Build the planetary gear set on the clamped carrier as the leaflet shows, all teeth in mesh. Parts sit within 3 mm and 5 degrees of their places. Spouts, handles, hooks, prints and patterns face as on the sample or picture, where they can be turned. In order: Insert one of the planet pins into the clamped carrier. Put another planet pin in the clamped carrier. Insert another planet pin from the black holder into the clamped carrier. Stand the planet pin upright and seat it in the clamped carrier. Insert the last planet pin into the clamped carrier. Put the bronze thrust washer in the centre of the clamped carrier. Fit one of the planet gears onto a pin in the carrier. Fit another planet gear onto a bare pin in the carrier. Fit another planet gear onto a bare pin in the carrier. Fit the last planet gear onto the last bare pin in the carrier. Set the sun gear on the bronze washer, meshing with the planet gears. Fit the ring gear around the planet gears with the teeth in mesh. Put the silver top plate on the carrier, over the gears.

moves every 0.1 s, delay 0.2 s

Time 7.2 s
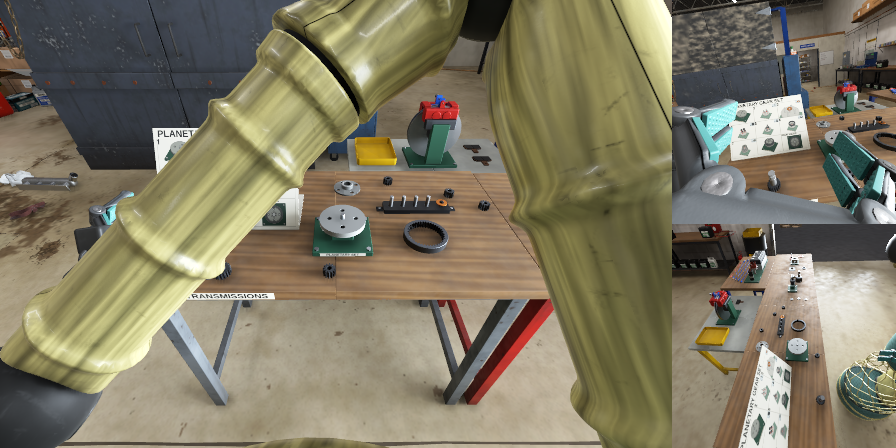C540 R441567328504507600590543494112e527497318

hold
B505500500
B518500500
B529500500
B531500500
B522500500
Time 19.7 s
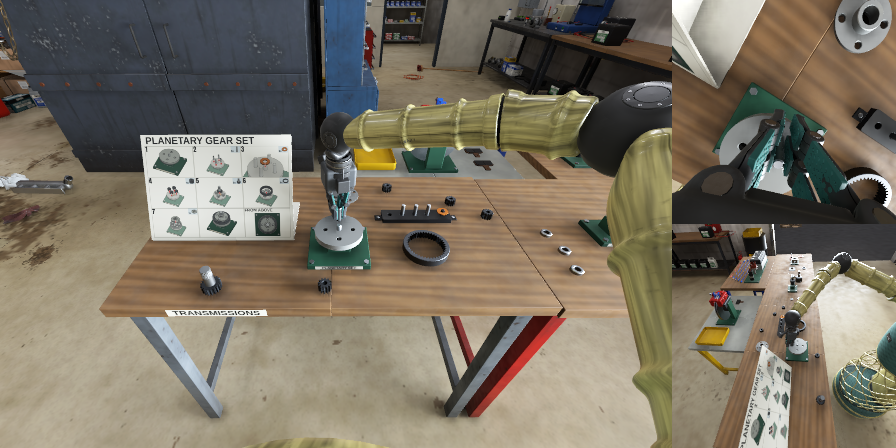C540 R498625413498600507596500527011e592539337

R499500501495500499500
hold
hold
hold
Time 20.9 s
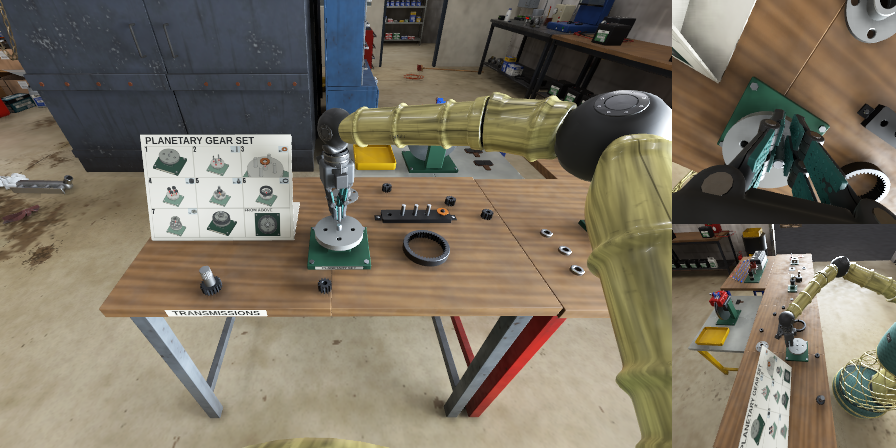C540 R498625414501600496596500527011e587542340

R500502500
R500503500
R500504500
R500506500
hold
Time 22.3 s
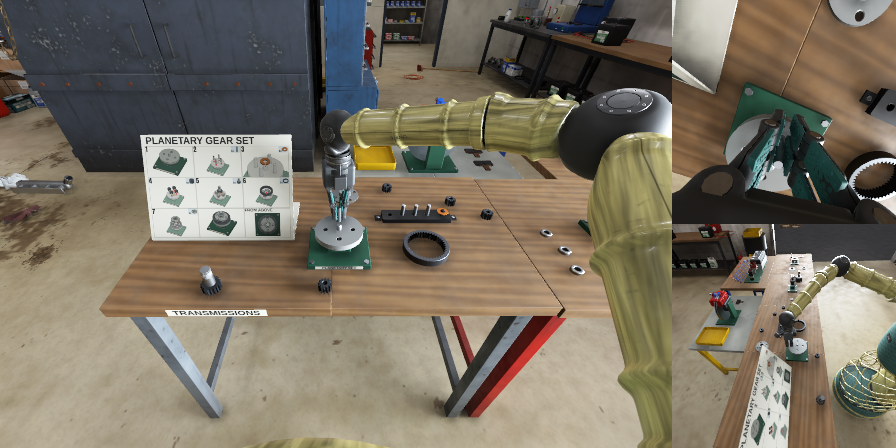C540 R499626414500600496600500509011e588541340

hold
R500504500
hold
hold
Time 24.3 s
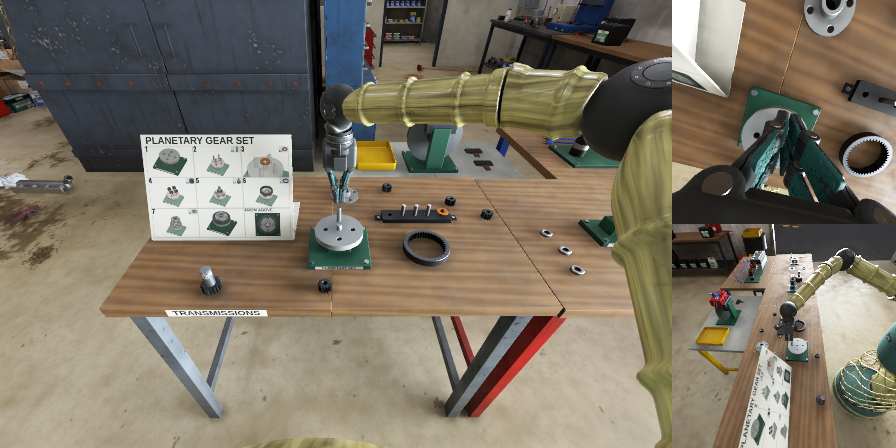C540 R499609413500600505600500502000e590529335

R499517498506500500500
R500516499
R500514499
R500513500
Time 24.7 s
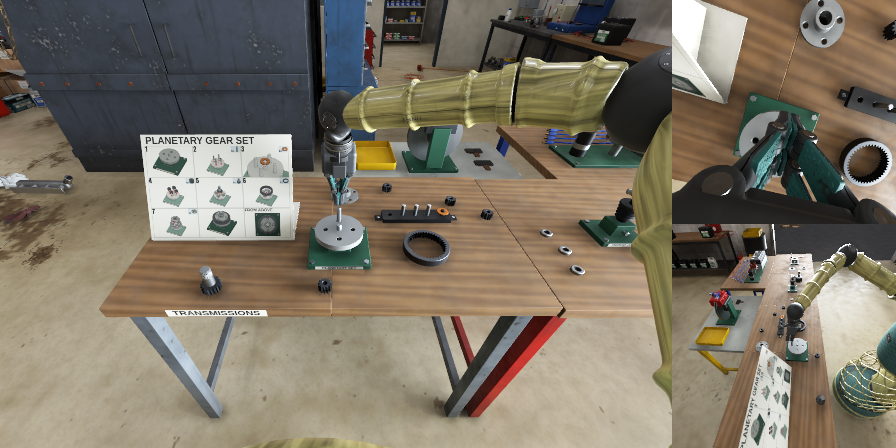C540 R499613412500599514600500502000e592528333

R500513500
R500516500
R500520501
R500521501
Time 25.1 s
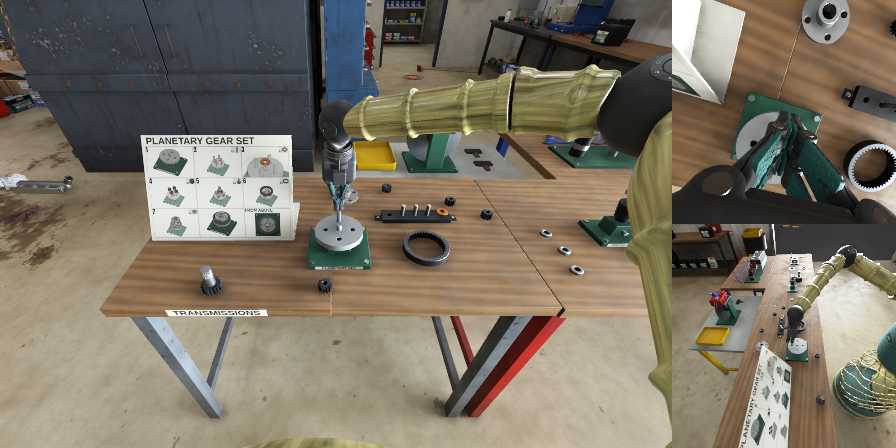C540 R499618413500599514600500502000e592530335

R500519501
R500518501
R500512501
R500505501
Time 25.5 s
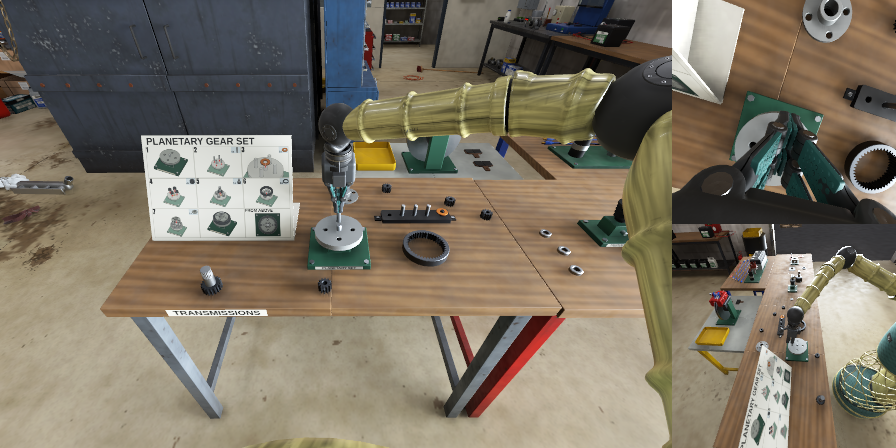C540 R499618413500599513600500502000e592531335

R500501501
R500499501
R500498501
hold
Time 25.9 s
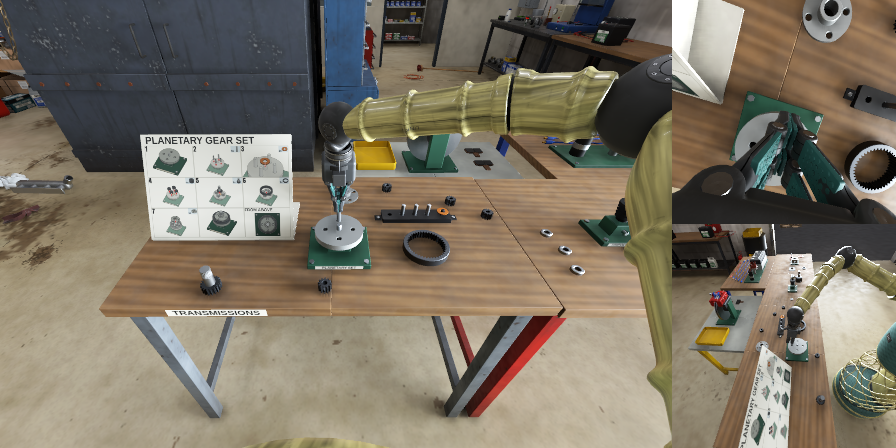C540 R499618412500599513600500502000e592530334

hold
hold
R501494500
R505489502500500500526
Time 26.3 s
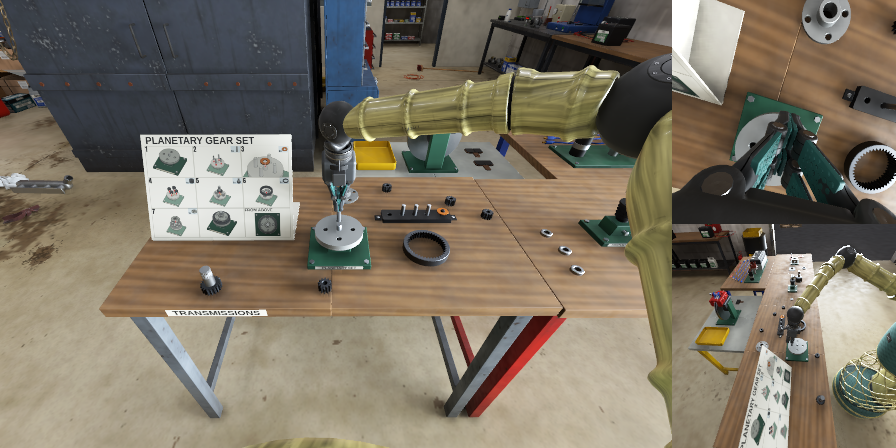C540 R499618412500599514600500502000e592530334

R517488508502500500500
R530492514503500500500
R541498519505500500500
R545504522506500500500
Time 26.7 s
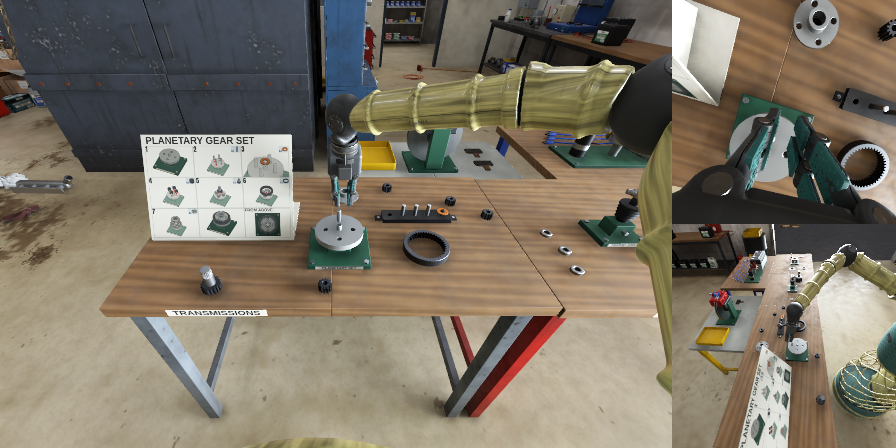C540 R506613416500599516600500502026e597529332

R546509522507500500500
R545511522508500500500
R545513522508500500500
R545515521507500500500
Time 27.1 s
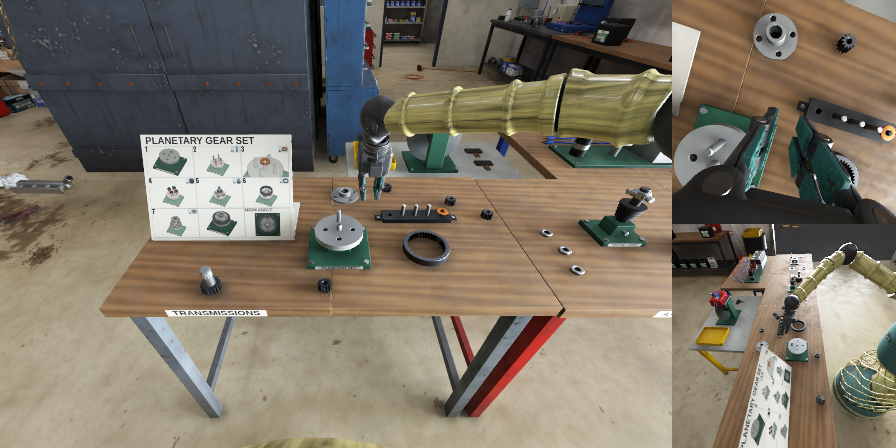C540 R526617426500597526600500502026e609531327

R544519521507501500500
R540522520506501500500
R530526514504500500500
R518529508
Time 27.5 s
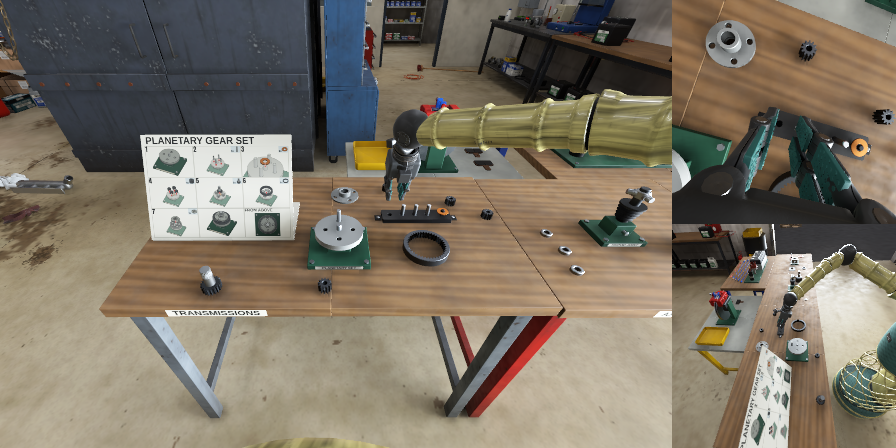C540 R545625435500594535600500501026e618537324

R507525504501500500500
R502517501e502511503
R500511499
R499506499
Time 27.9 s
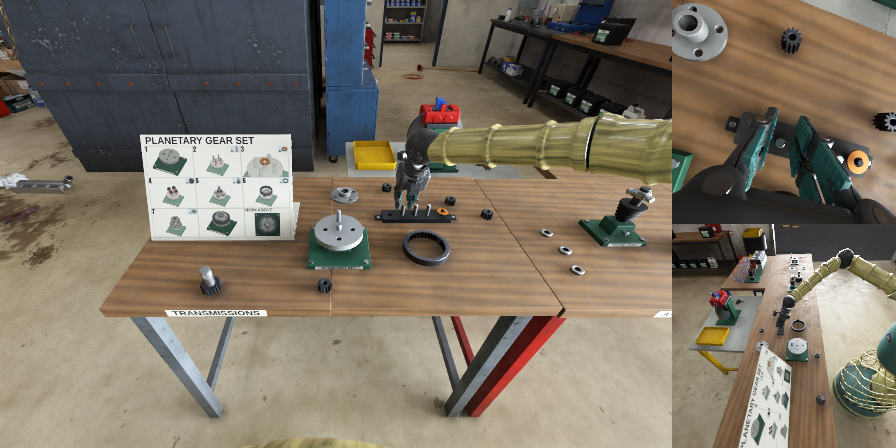C540 R551635437499593537600500501026e621544325

R499502500
hold
R500500500500500500474
hold
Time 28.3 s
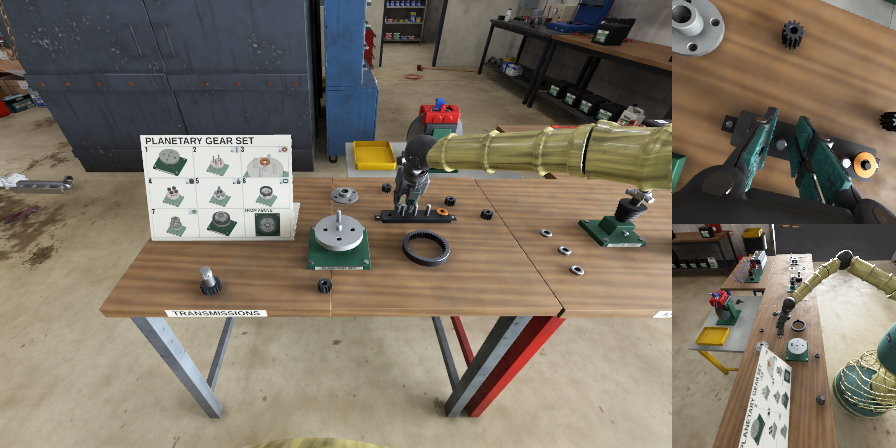C540 R550637437499593537600500501026e621545326

hold
hold
hold
hold
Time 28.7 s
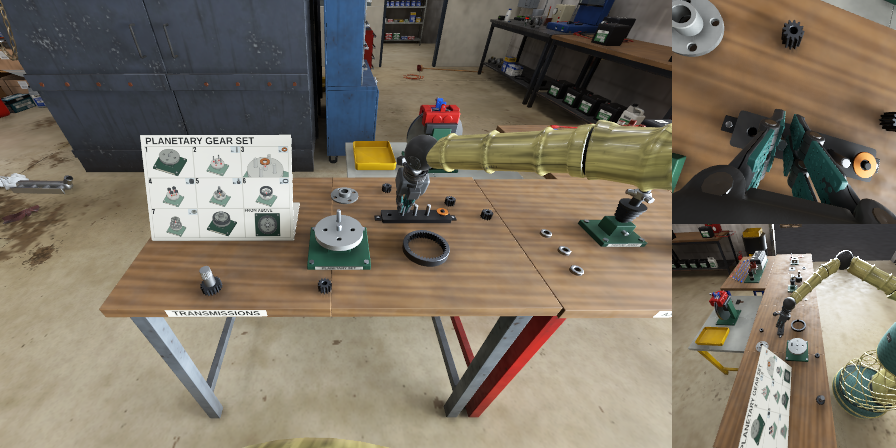C540 R551637437499593537600500501011e621545326

R499494500
R498487499
R493477495
R486471490500499500500
R475471483500497500500
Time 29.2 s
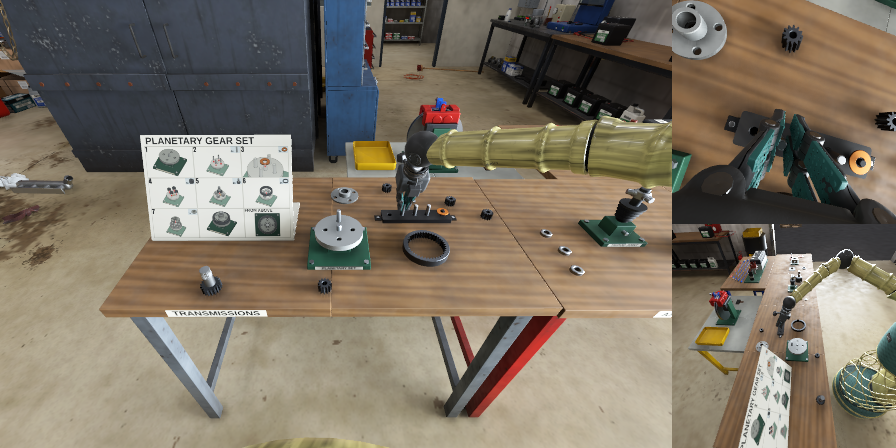C540 R549632436499593537600500501011e621542325

R466476476500495500500
R461481473499493500500
R459485472499492500500
R459487471499492500500
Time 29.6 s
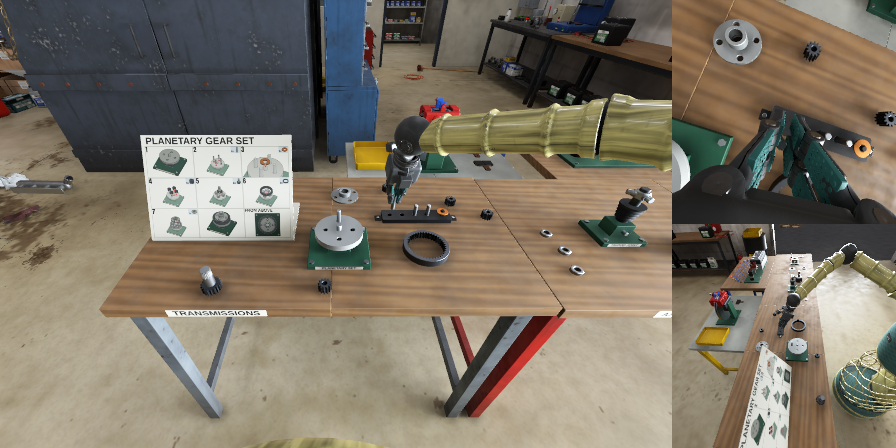C540 R536621427497593537600500508011e619534323

R459487471500492500500
R458487472500493500500
R458488473499493500500
R457488475499492500500
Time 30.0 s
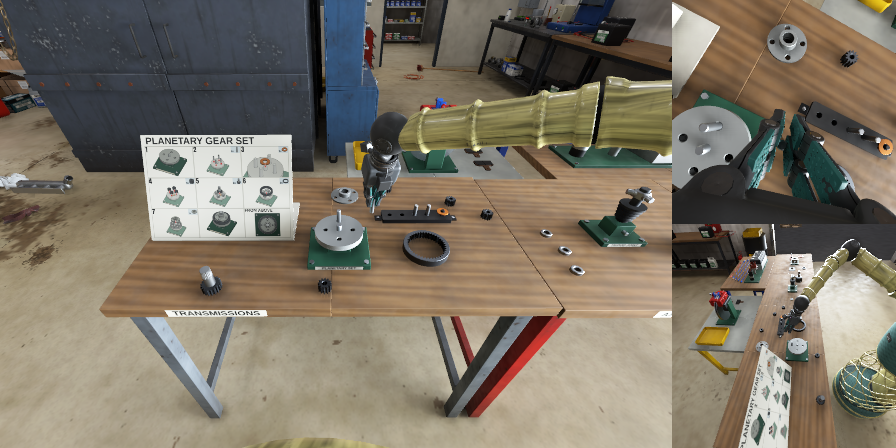C540 R518616414493593537598500520011e614528323

R456488477500492501500
R455490482500494501500
R457494487500495500500e476498511
R469505492500496500500
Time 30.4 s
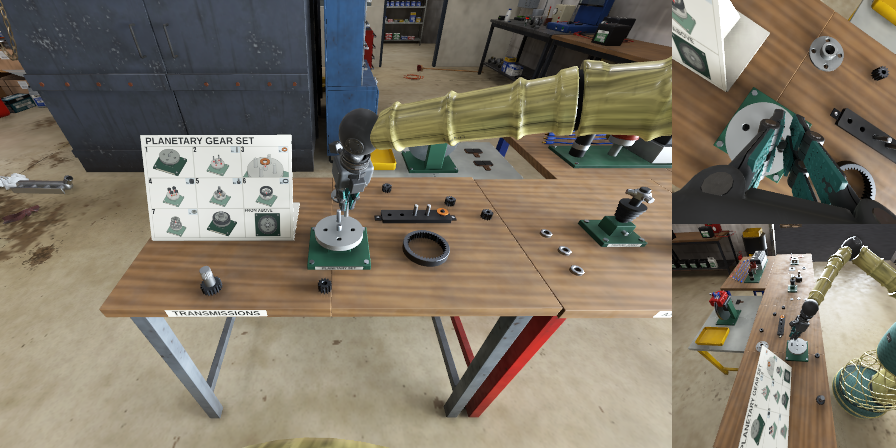C540 R498610405489593535595500530011e605523326

R481515496
R493516498
R498511499
R500506500
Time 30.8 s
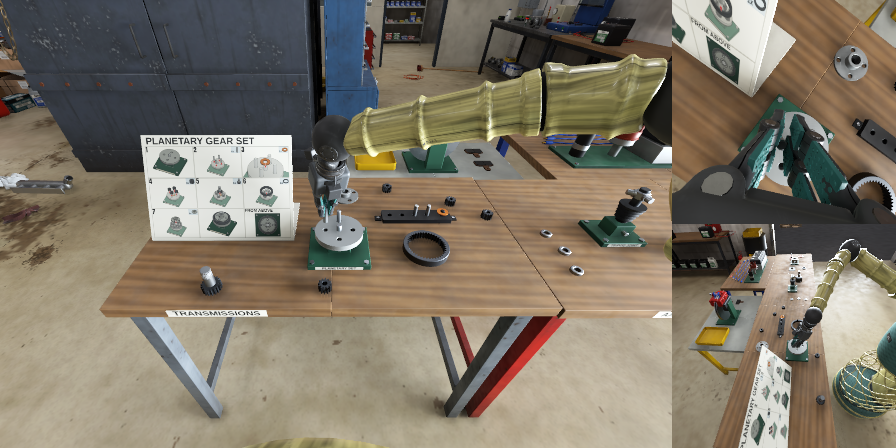C540 R489615402488593535594500533011e598525329

R500503500
R500501500
hold
hold
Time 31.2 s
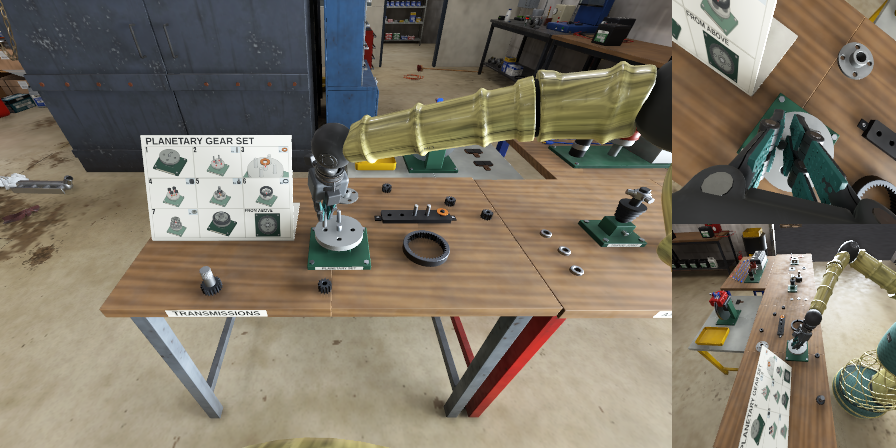C540 R489617402487593535594500533011e598526330

R500502499500500499500
R501505499501500498500
R500506499501501499500
R500505500500503500500
R501505500500505500500
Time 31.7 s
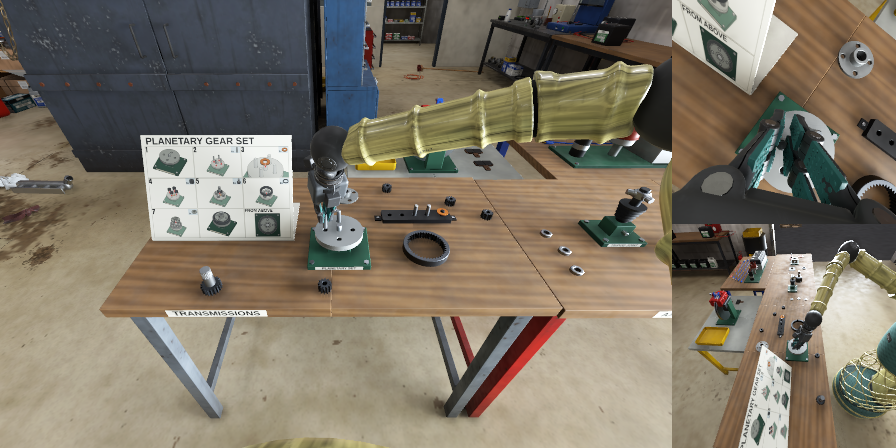C540 R489619402489593536594499533011e598526330

R501505500500507500500
R500504500500509499500
R500505500500509499500
R500506500500508500500
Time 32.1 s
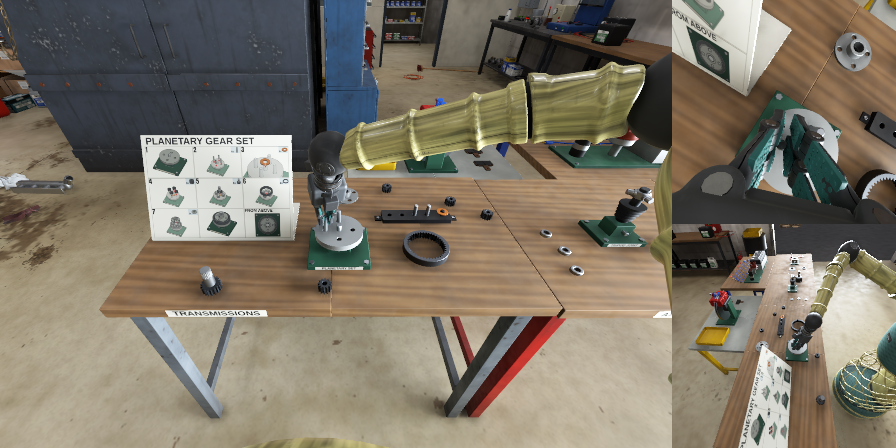C540 R489621402493593537597498523011e595525331

R501507501500507500500
R501506501500504500500
hold
hold
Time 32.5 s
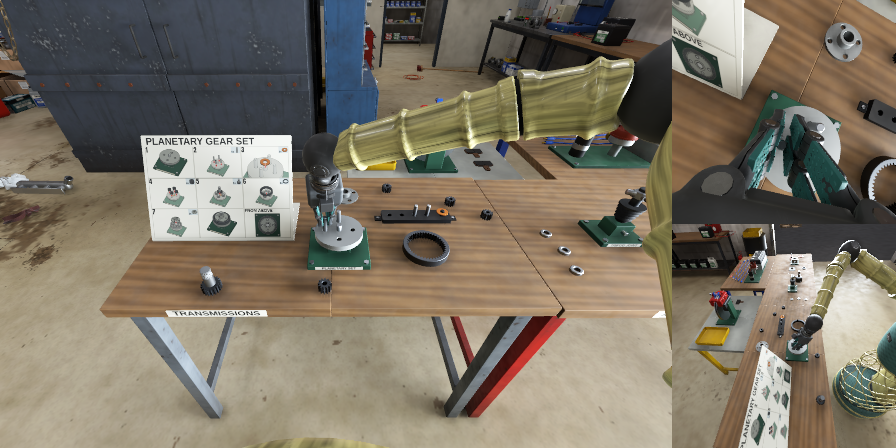C540 R489621402496593537599498513011e593524331

R500503501
R500501501500500500513
R500500501
hold
hold
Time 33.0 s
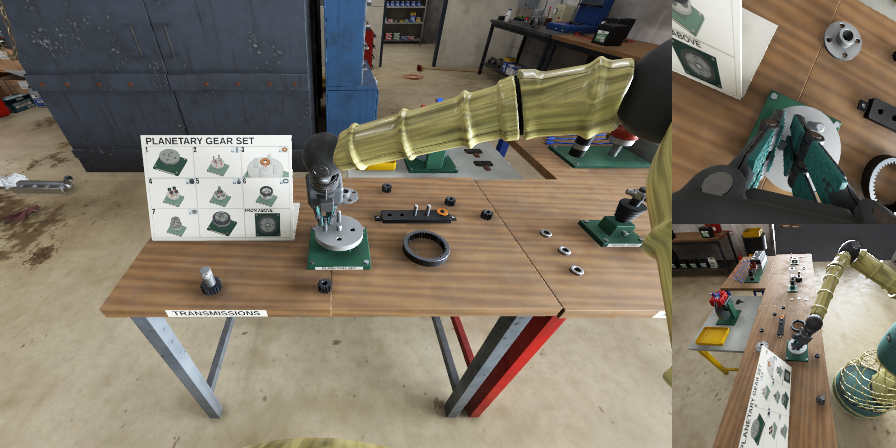C540 R489621402496593537599499513024e593524331

R500500499
hold
R500499500
R500496500
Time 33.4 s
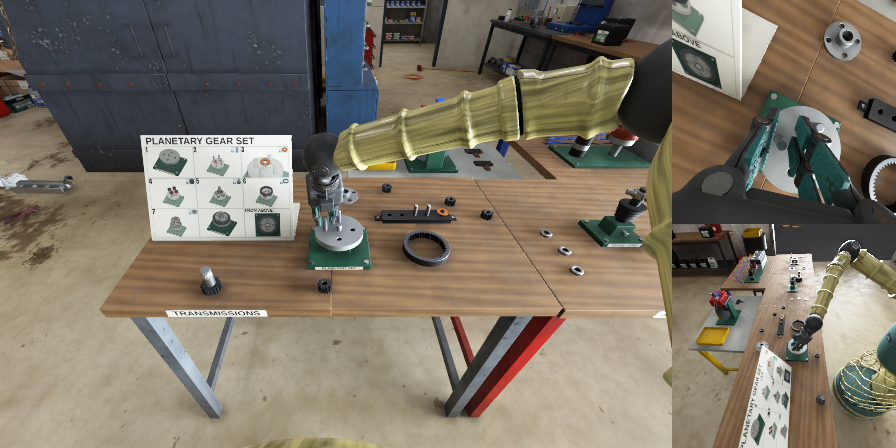C540 R490621402496593537599499513024e593524331

R499492500499500500476
R499481500497500500500
R500471500495500499500
R500471501492500499500
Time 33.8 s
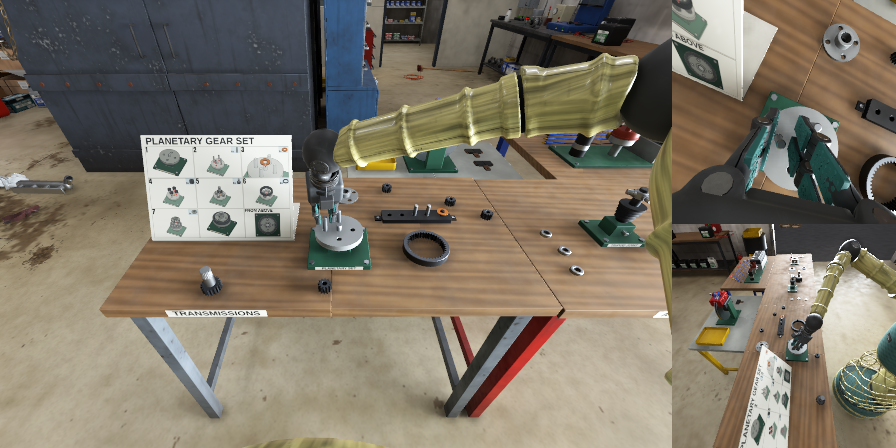C540 R489619402496593536599499513018e593523331

R499477501489500499500
R498498501487500499500
R498515502487500499500
R499520501492500500500
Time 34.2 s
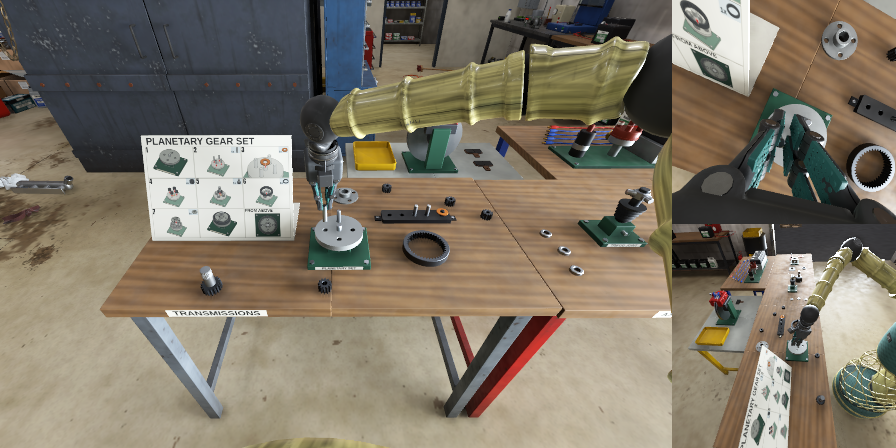C540 R489609403498598521599499514011e591523331

R500515500
R500512499
R500512499
R500513500
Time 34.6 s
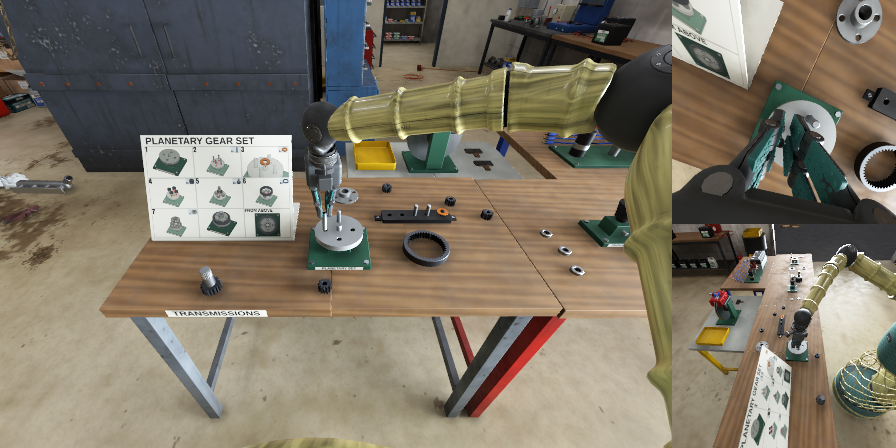C540 R489616403498599514599500514011e590528334

R500514500
R500519500
R501522500
R501519500
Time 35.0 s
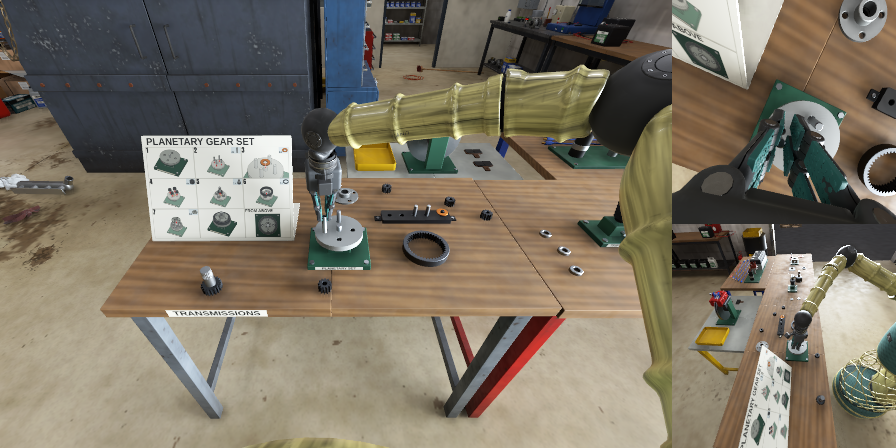C540 R489619403498599514599501513012e590530336

R500513499
R500504499
R500497499
R501493499
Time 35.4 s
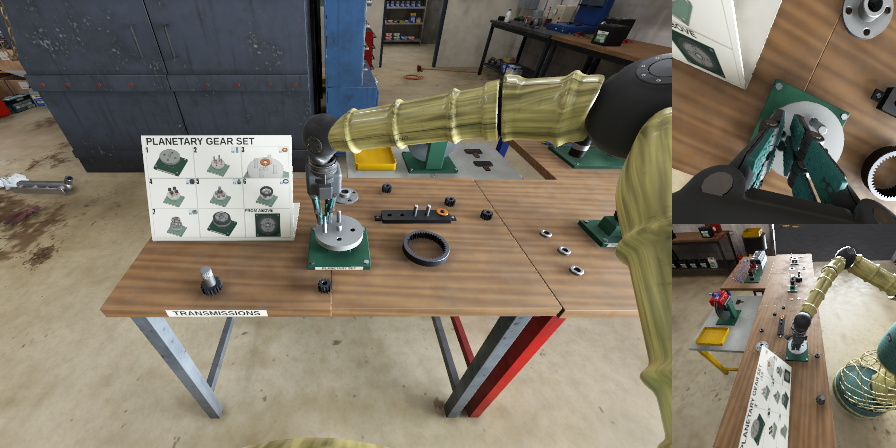C540 R489621403498599514599501513011e590530335

R500491500
hold
R500499500
hold
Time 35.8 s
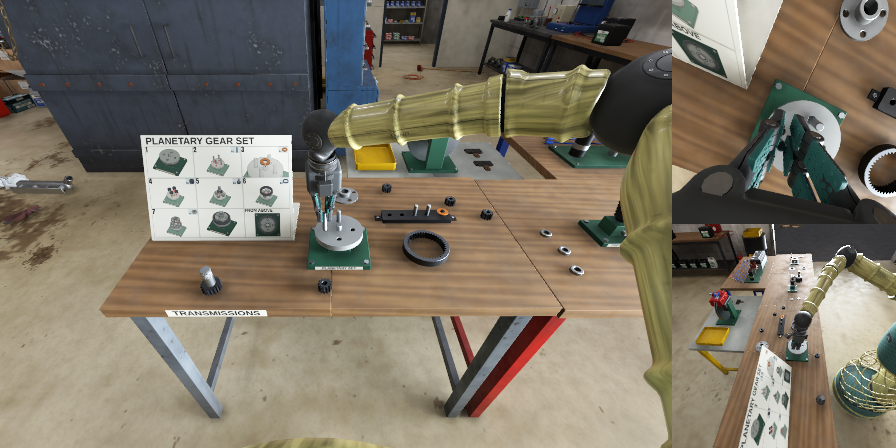C540 R489618403498599514599500514011e590529335

hold
R500499500
hold
R500497500
R502491501
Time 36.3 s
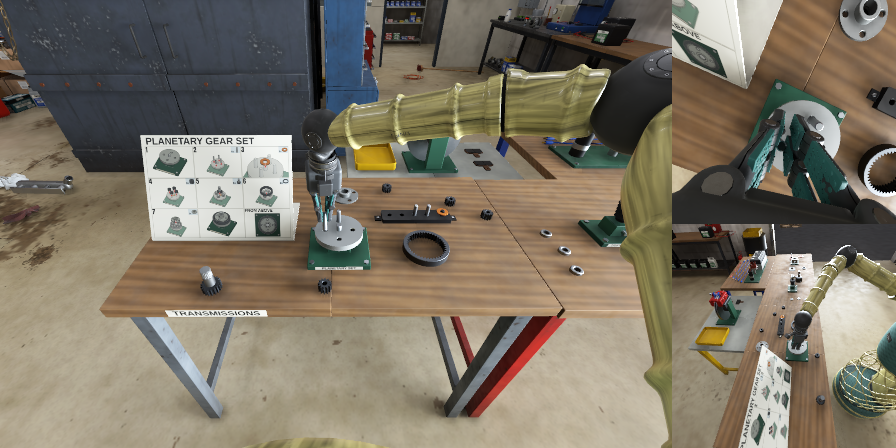C540 R489618403498599514599500514011e590529334

R510488505500500500515
R523489511501501500500
R536493517502502500500
R543498520503502500500
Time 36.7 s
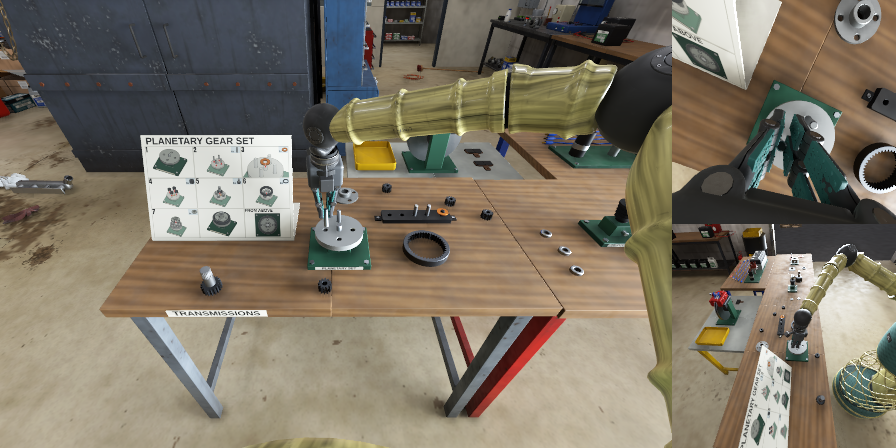C540 R492615404498599514599500513019e594528333

R546503522505503500500
R546506522506504500500
R546508522505504500500
R546508522505504500500
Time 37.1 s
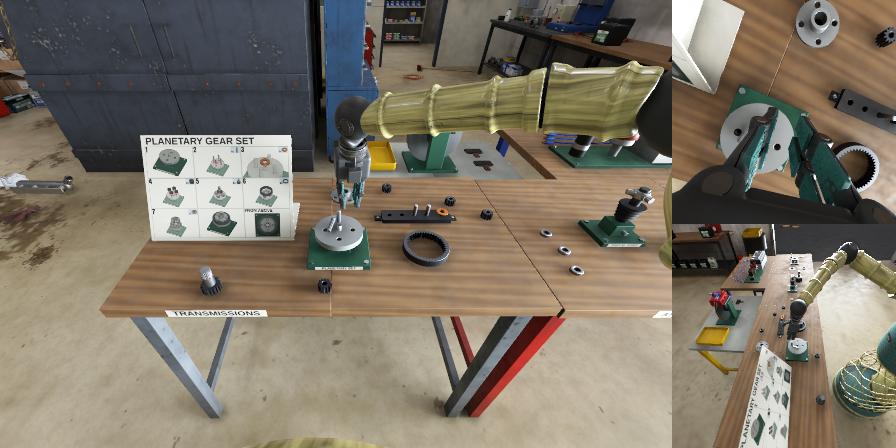C540 R511614413498598520600500509026e605529328

R546509522506504499500
R545509522506504500500
R544509522506504500500e523514492
R546511522505504500500e522514492
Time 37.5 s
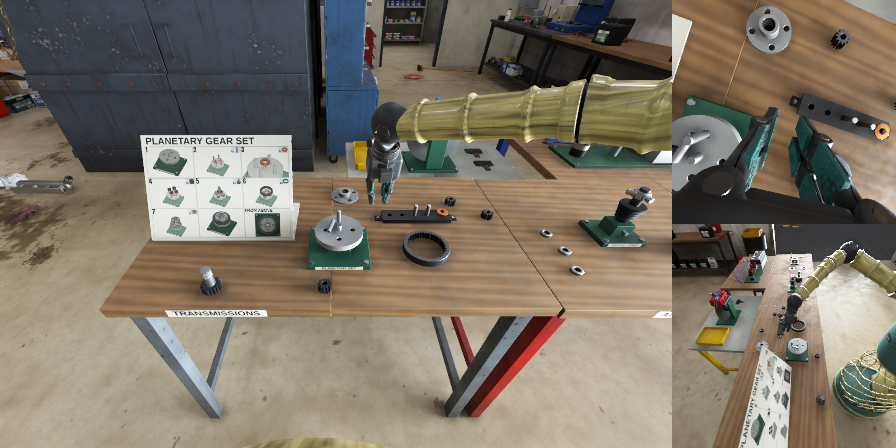C540 R532618423500596528600499503026e615532324

R545515521505503500500
R543517520505502500500
R535521516503502500500
R523527511
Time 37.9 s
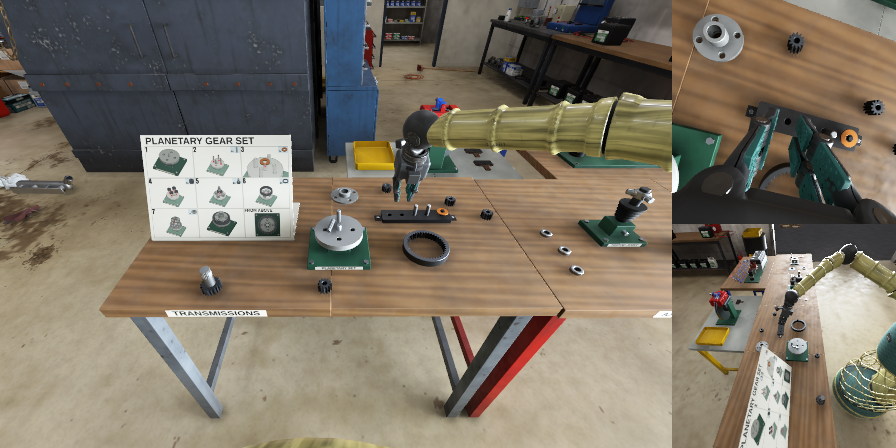C540 R552624433501594535600500498026e624539321

R511526506501500500500
R503520502
R500512500
R499507500
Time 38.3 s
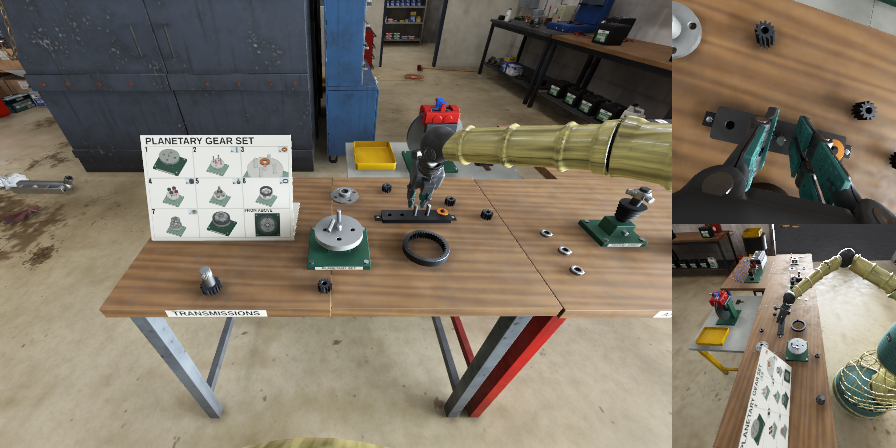C540 R561634437501593536600500497026e626544322

R499504500
hold
R500500499
R500500499500500500474
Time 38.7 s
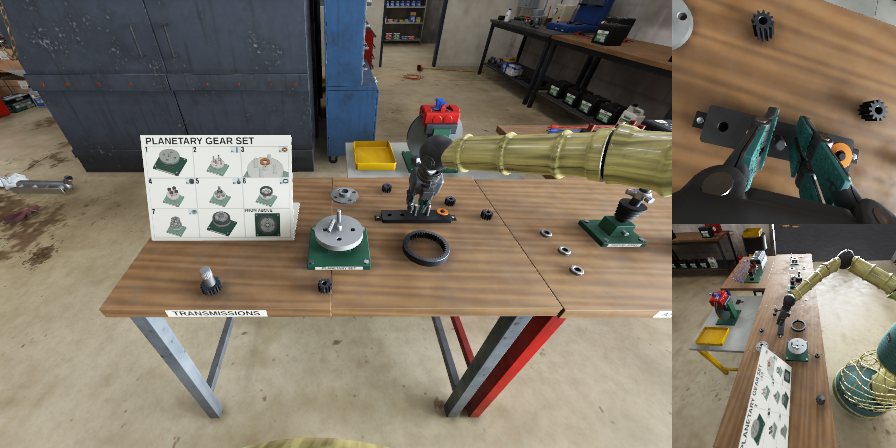C540 R561638437501593537600500497026e626546322

R500500500
hold
hold
hold
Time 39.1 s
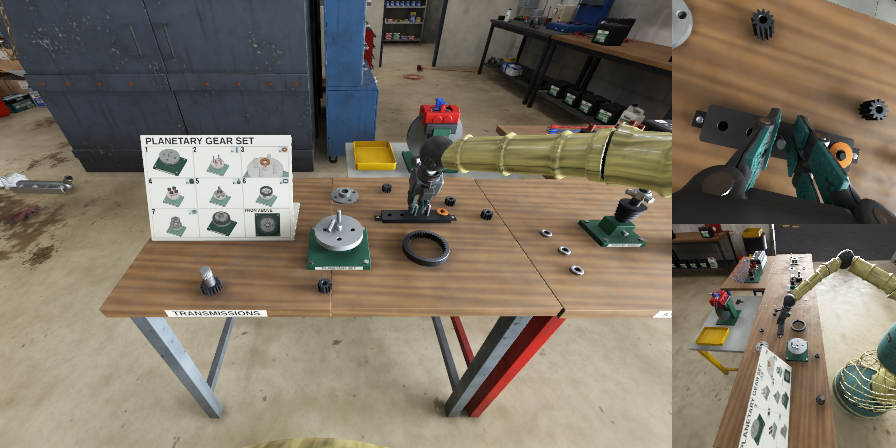C540 R561638437501593537600500497011e626546322

hold
R500494500
R499487499
R493477495
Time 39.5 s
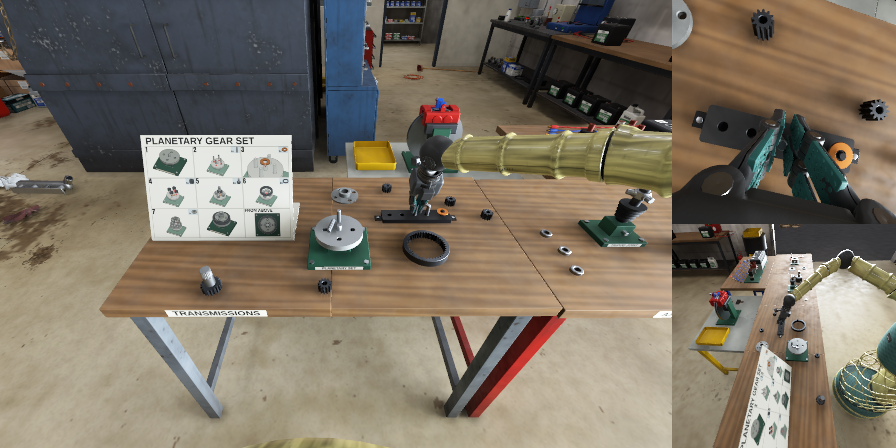C540 R561637437501593537600500497011e626545322

R485471490
R474471483500499499500
R465476477500498500500
R461480474499497500500
